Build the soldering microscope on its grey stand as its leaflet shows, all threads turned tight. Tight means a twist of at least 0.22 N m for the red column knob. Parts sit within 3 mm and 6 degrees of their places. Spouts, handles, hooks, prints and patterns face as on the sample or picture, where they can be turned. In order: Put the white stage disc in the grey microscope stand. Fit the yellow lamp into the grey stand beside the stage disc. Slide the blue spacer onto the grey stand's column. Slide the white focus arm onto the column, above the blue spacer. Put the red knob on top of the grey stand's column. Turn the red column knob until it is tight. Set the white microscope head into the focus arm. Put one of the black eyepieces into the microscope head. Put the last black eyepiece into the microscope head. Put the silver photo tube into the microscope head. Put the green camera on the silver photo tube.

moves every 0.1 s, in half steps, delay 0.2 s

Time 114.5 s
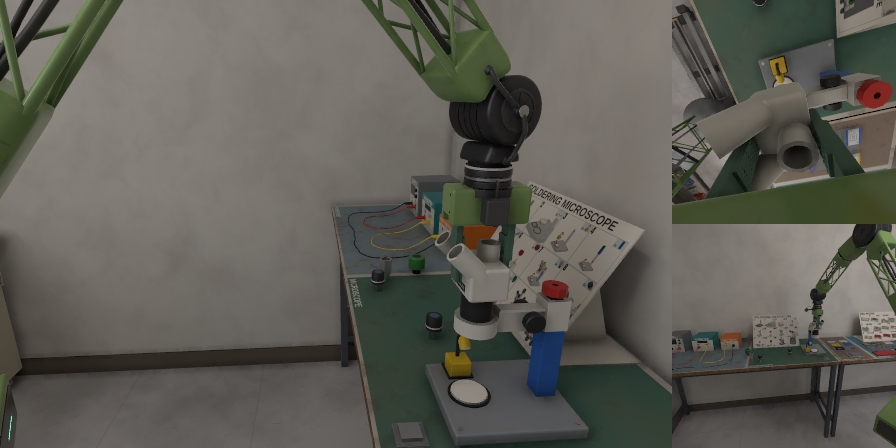C517 R554573399500600501600500505058e470435366

R500524500
R500524500
R500522500
R498516499
R498510499
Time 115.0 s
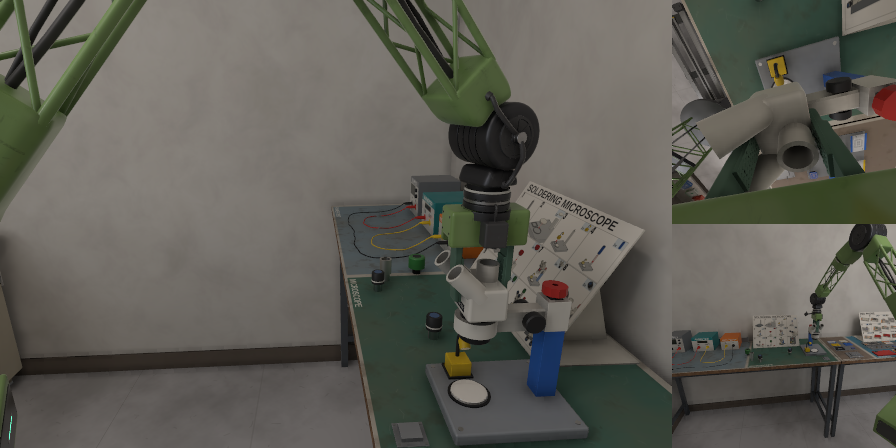C517 R554581399500600501600500505058e474439367

hold
hold
R500502500500500500515
R500498500
hold
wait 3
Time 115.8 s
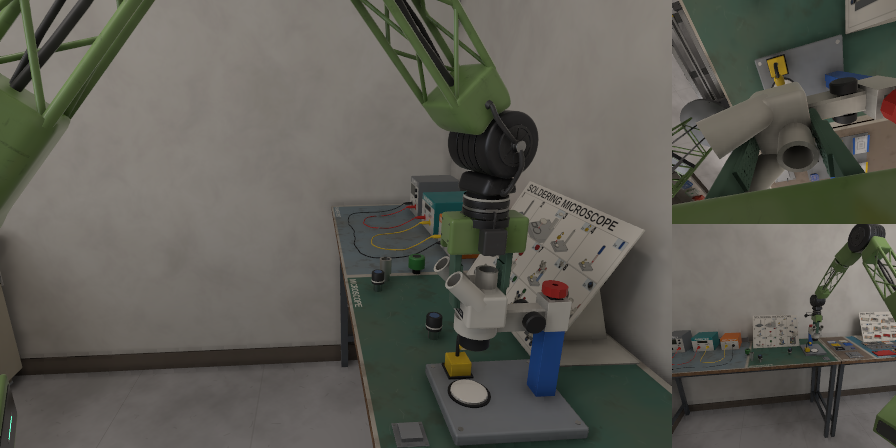C517 R554583399500600500600500505058e476440368

hold
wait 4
R500502500
hold
hold
hold
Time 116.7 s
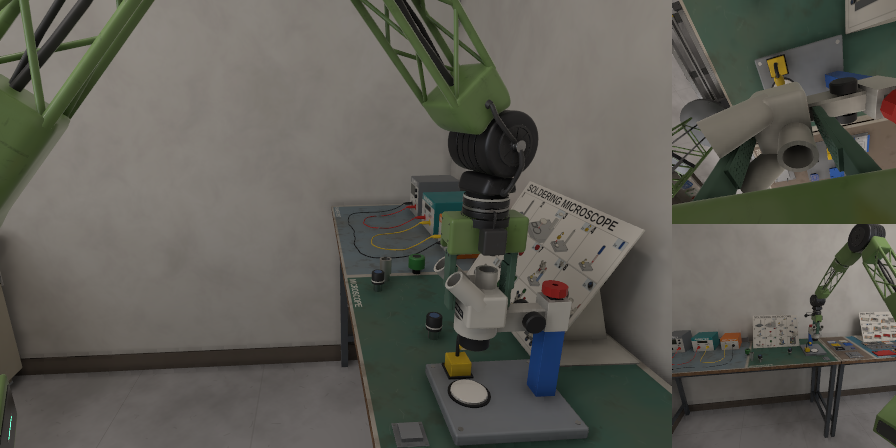C517 R554583399500600500600500505073e476440368

R500480500
R500460500
R498444499
R500436500
R501428503
R505432509
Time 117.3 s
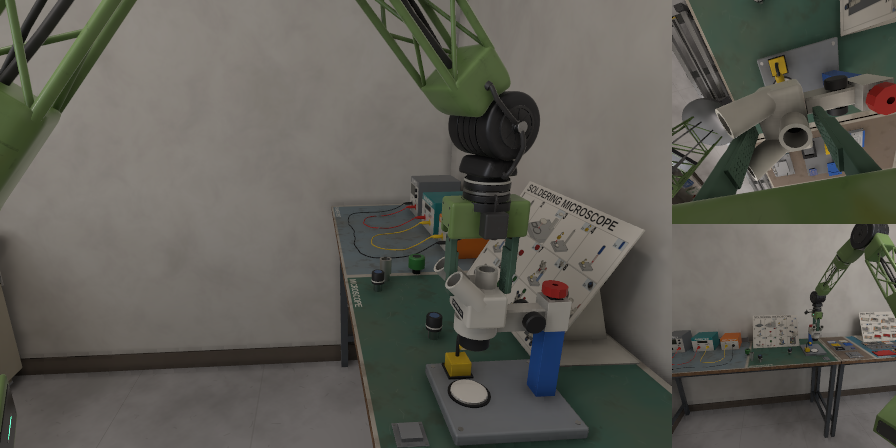C517 R554576399500600500600500505073e472437366

R518460528
R532490550
R541520568
R543538577
R536548583
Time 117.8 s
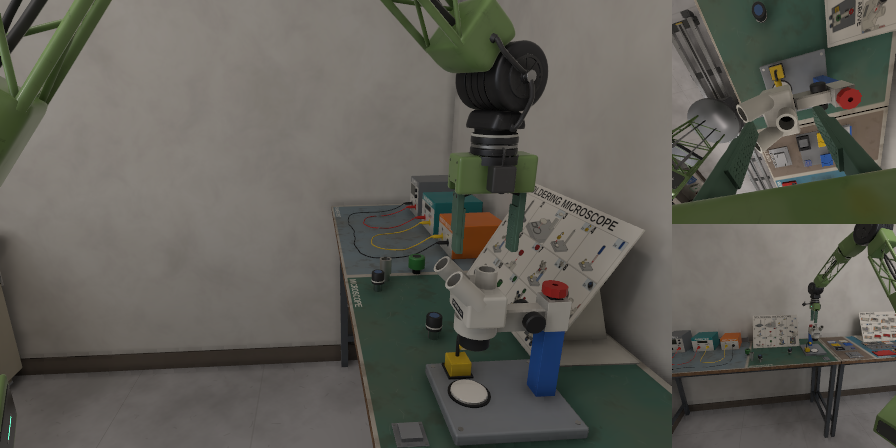C517 R557562404500600500600500505073e469435367

R522552585
R501550584501502498500
R484552583
R466550579
R455554574
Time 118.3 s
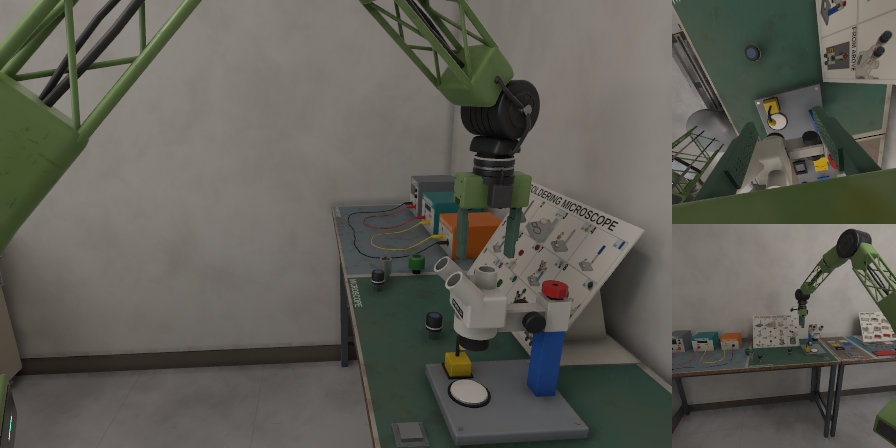C517 R565575427500600500600500504073e479447382

R453562564500500500500
R460572552
R472584538
R479588526
R489578515500502500500
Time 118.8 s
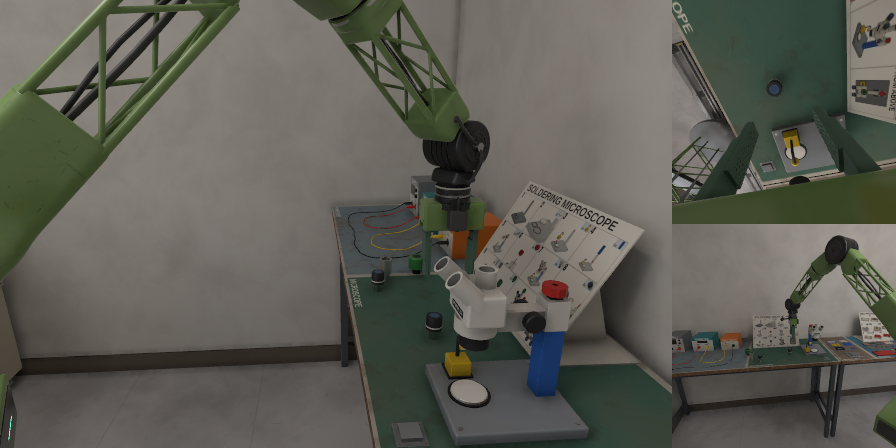C517 R554591446500600500600500504073e479454397

R495560506
R497536501
R499518502
R500506500
hold
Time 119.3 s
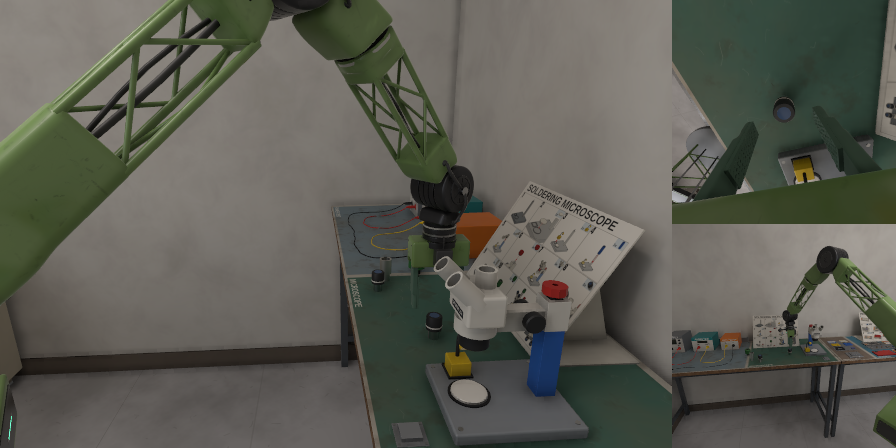C517 R551610449500600500600500503073e485463404

hold
hold
R500518500500500500475
R500534500
R499544502
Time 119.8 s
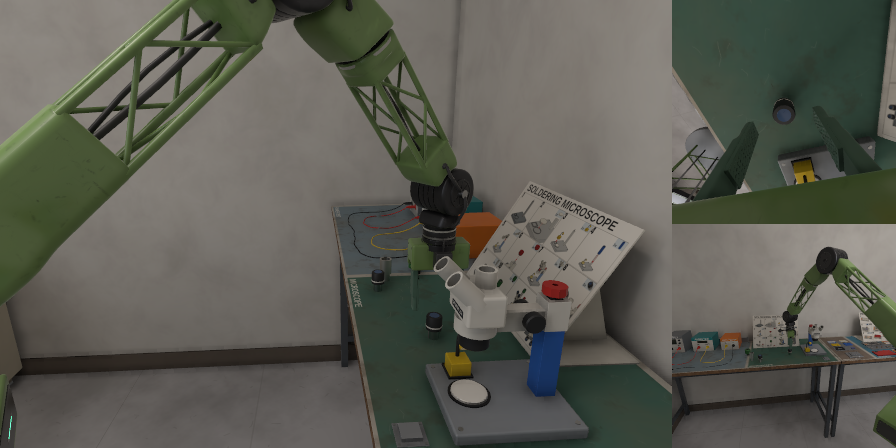C517 R551611449500600500600500503073e485464404

R499542502
R500530500
R501518498
R500506500
hold
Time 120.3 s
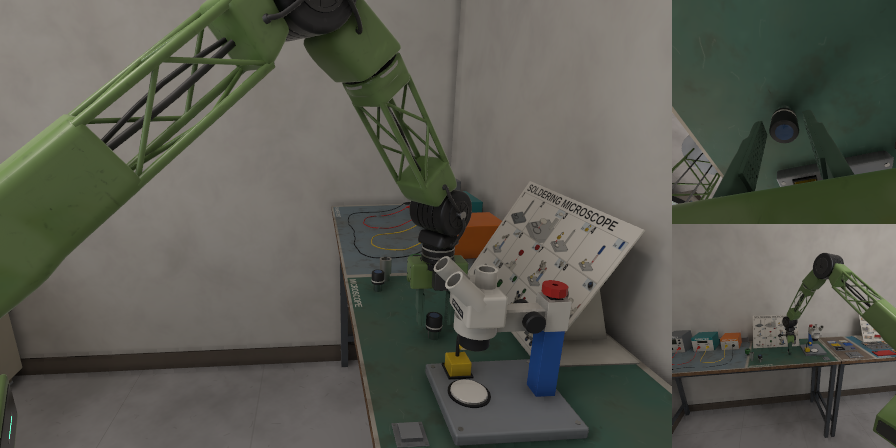C517 R551621450500600500600500503048e489469407

hold
hold
R500500500500500500470
hold
hold
hold
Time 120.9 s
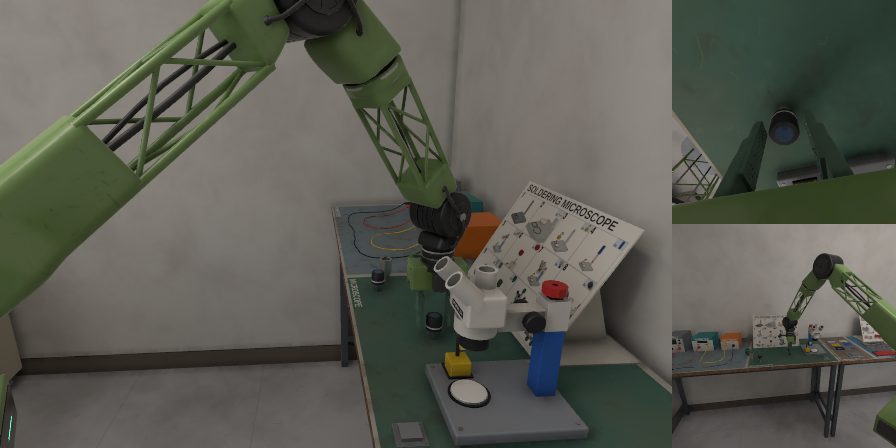C517 R551621450500600500600500503045e489470407

hold
hold
hold
hold
R500478500
R499452497501500498500
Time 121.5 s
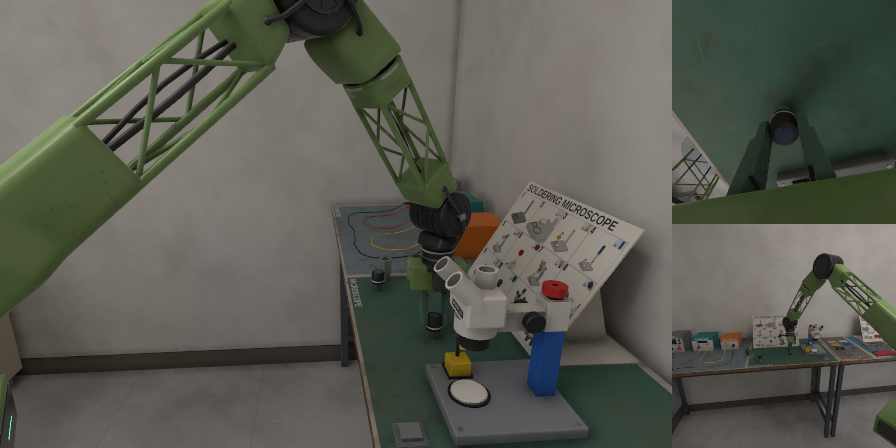C517 R551621450500600500600500503031e489470407

R494424493501500494500
R492408490501500489500
R481400480499500482500
R471402471500500476500
R460412462502498472500
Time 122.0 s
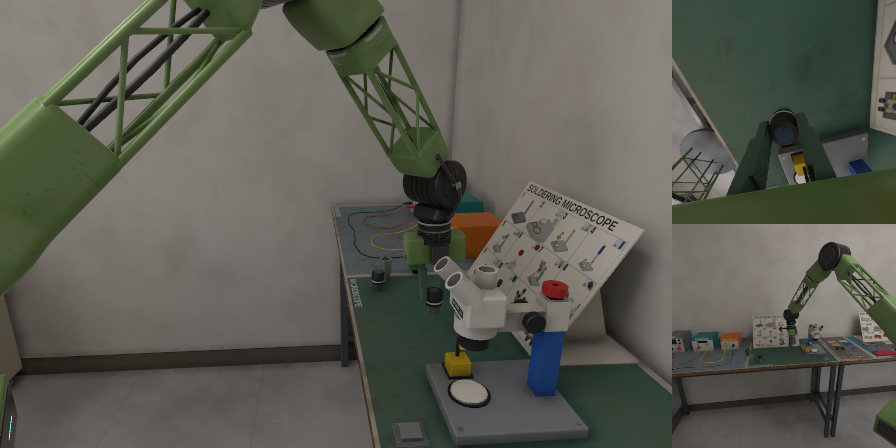C517 R549604448506600501600494503031e482459402

R453422454501500474500
R450436450500500476500
R451448449499500478500
R457456449498500479500
R466460449500500480500
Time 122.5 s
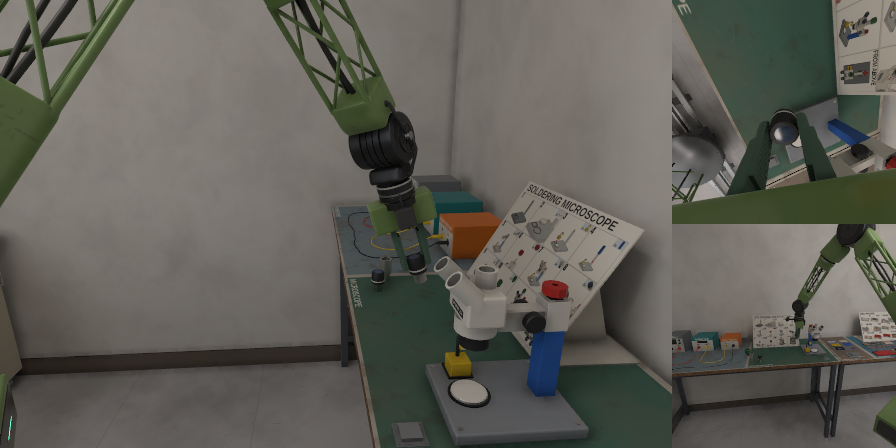C517 R538582436531595502595469503031e459437390

R473462448501500483500
R481460447501500483500
R488460446499500482500
R493462444499500482500
R498462442499500482500
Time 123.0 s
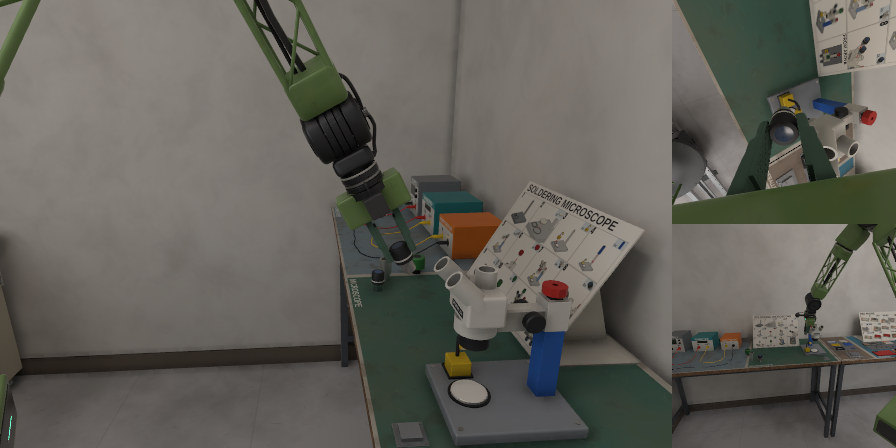C517 R530571422547588503588453503031e444425379

R504460440499500482500
R507462437499500482500
R509460434499500482500
R513454424500502480500
R513460424500502480500
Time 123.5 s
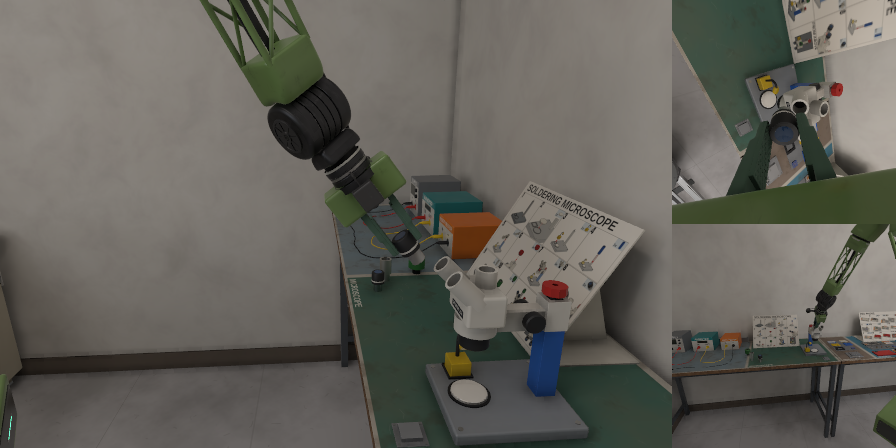C517 R530561405561579503579439503031e435418367

R509482442500500487500
R510510465499500493500
R518532484500500496500
R523540498
R519532502
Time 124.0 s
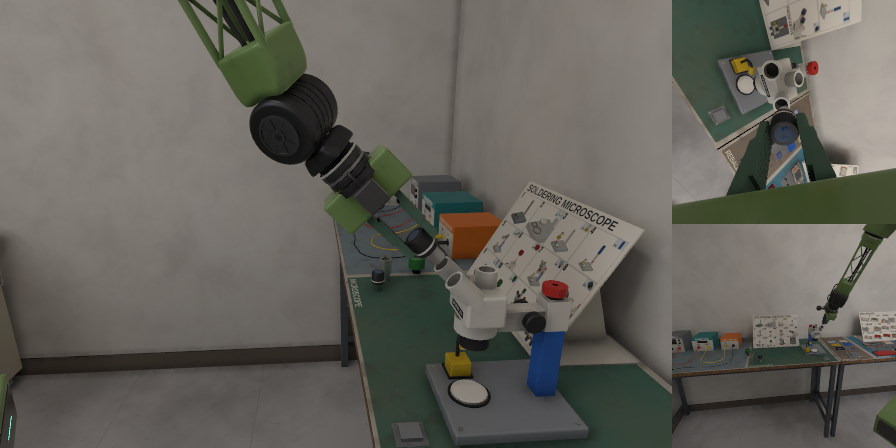C517 R533556390570571503571430503031e431415358

R511514501
R504504500
hold
hold
hold
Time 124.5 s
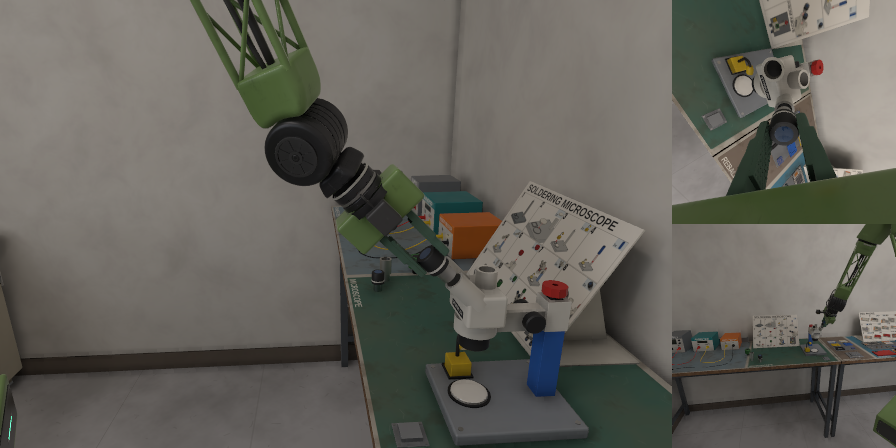C517 R537562390571571503571429503031e439418361

R502502501
R506504501
R509506500
R509508500
R506508501
R506508501
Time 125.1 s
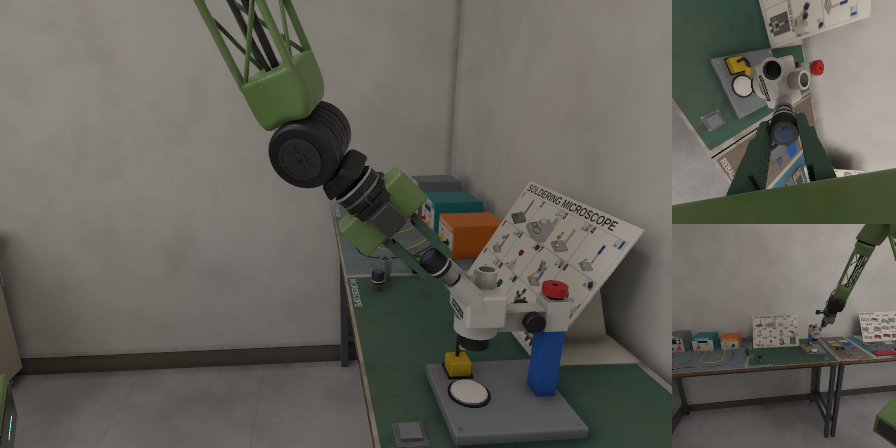C517 R538563390571571503571429503031e440419361

R506508501
R509508500
R509508500
R506506501
R506506501
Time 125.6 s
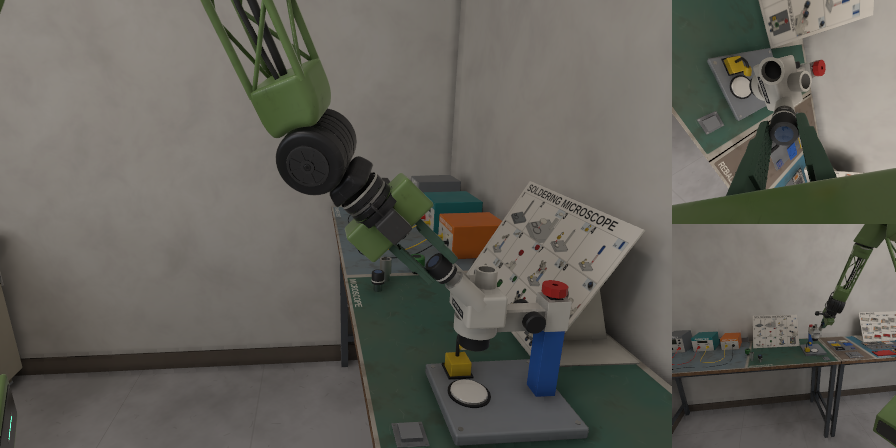C517 R540565390571571503571429503031e443420363

R508508502
R509508500
R506506501
R503504499
hold
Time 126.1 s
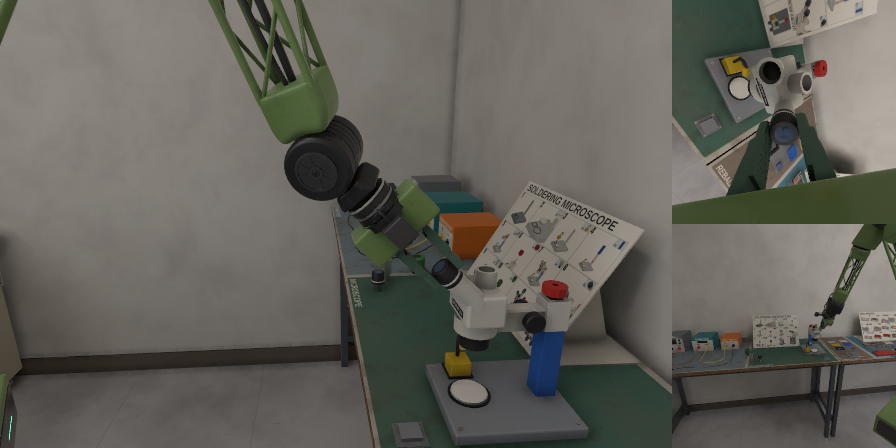C517 R542567390571571503571429503031e446421363

hold
R500502500500500500511
R500500500
hold
hold
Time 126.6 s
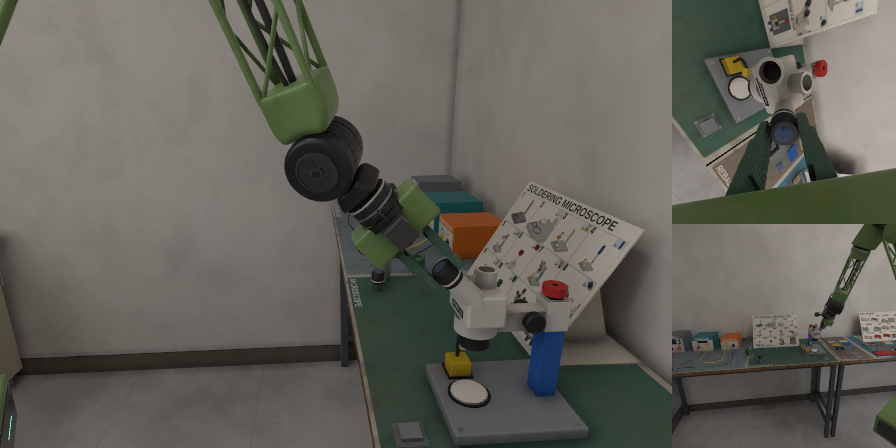C517 R542567390571571503571429503037e446422363

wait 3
R486486498500500500506
R471474500
R464468512
R466476531499500502500
R472496560499500506500
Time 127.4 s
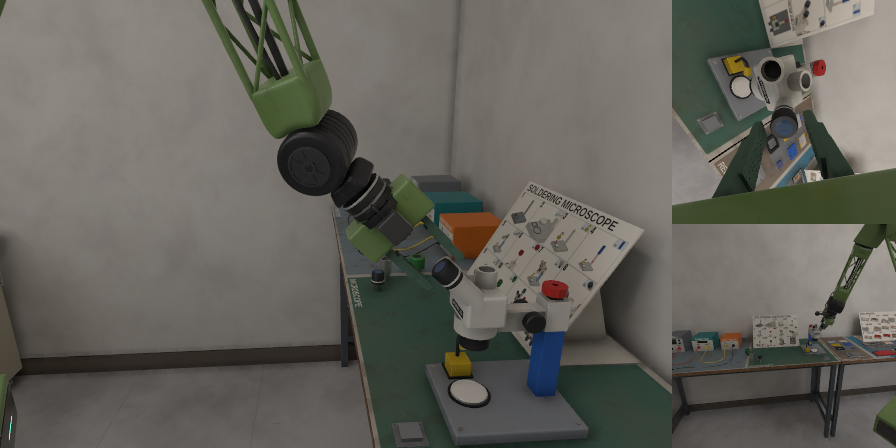C517 R539564390571571503571429503049e442420362

R481516584499500511500
R490530592500500515500
R493532587501500518500
R496532580501500518500
R498534576499500517500
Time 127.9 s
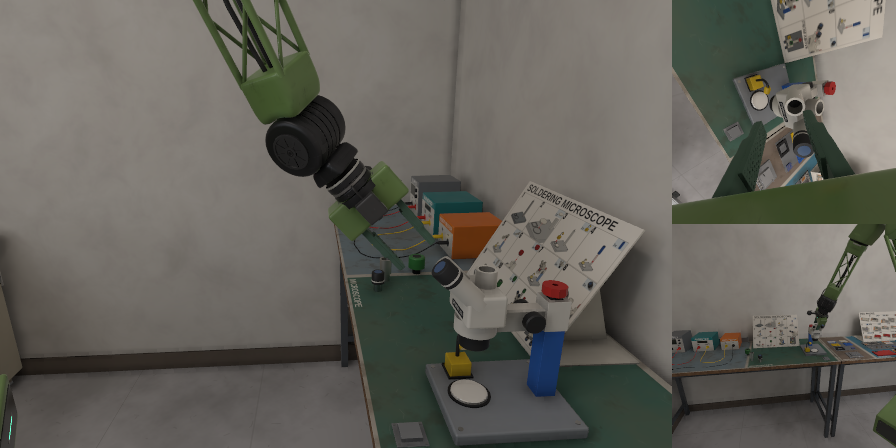C517 R533565407565576502576435503049e439420370

R497532573500500515500
R496530571501500516500
R497528569501500518500
R496528571501500518500
R496530575500500515500
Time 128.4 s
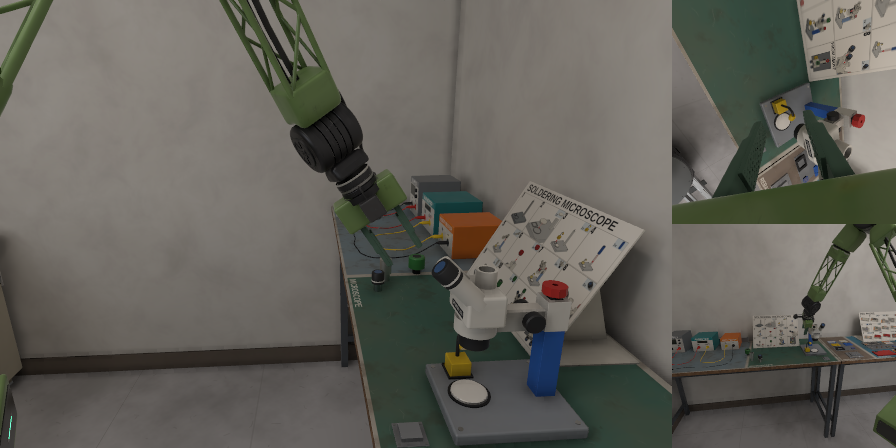C517 R532574428553585502585447503049e445427384

R496532575499500517500
R495534582500500520500
R496536591502500521500
R494540599501500522500
R494540599501500522500
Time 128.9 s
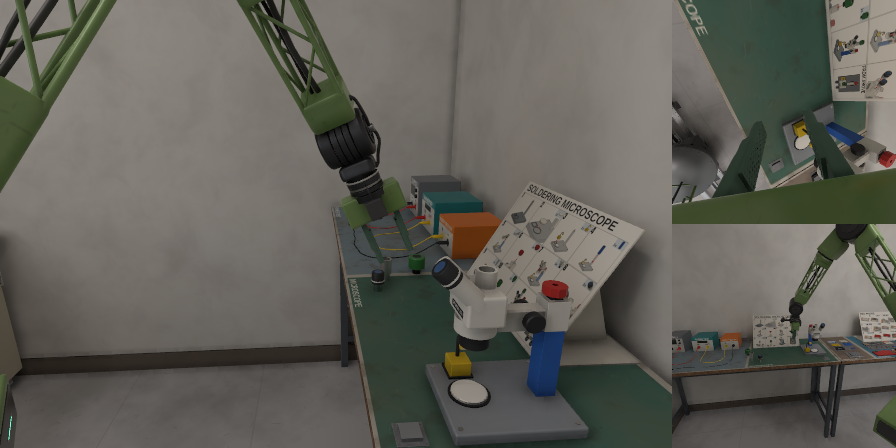C517 R531582449538593501593462503049e451436397

R493540600501500522500
R493538600499500522500
R496540599499500522500
R494540599501500522500
R494538599502500521500
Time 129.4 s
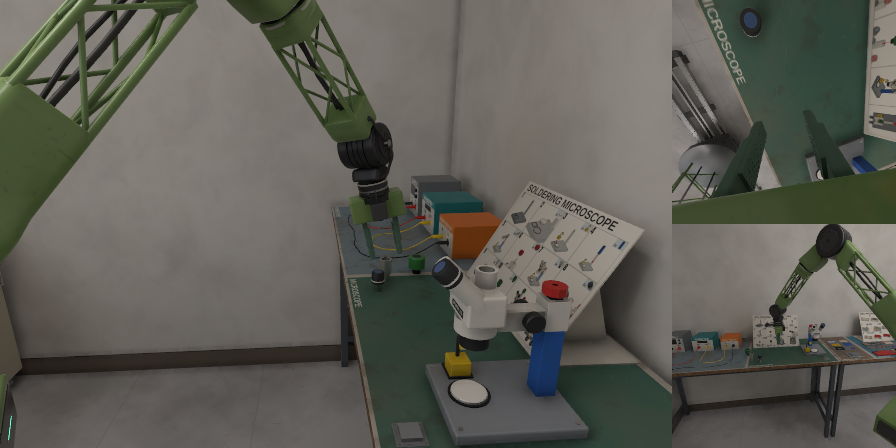C517 R529593476517598500598483503049e460451415

R497542598501500516500
R498544585499500511500
R500546562500500504500
R499540535
R500528515502500501500
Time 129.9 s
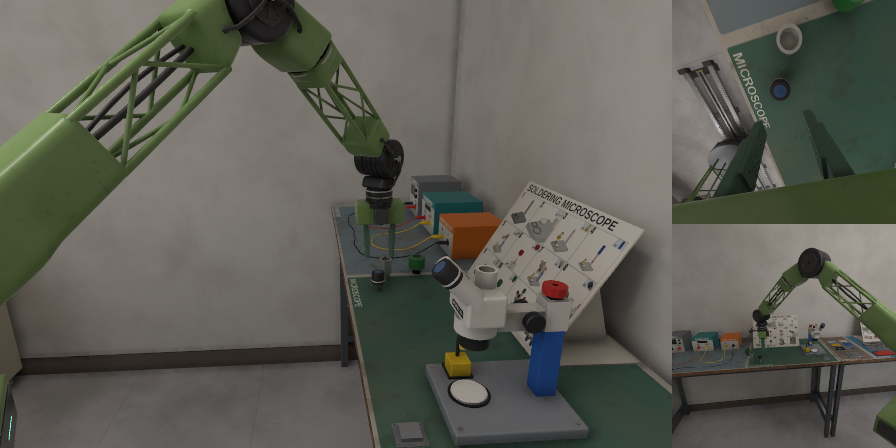C517 R528604503501600499600499503049e467471433

R500514504
hold
hold
hold
R501518498
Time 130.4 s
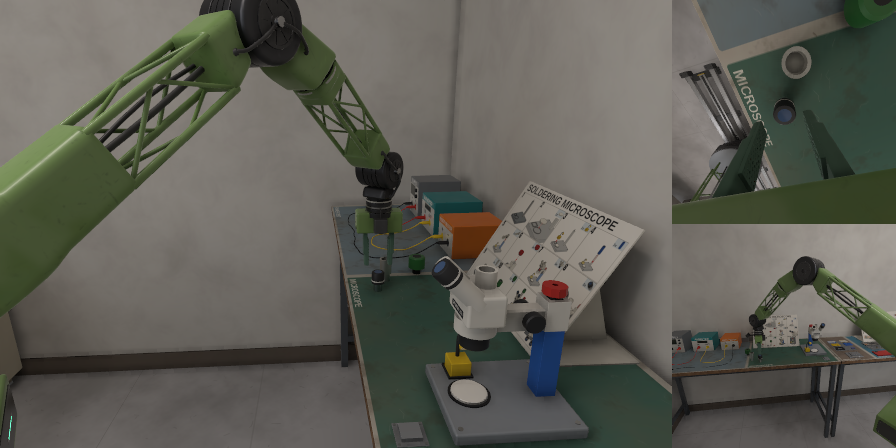C517 R528610507500600500600500503049e468477437

R501534498
R502544501
R500542500
R500530500
R500518500
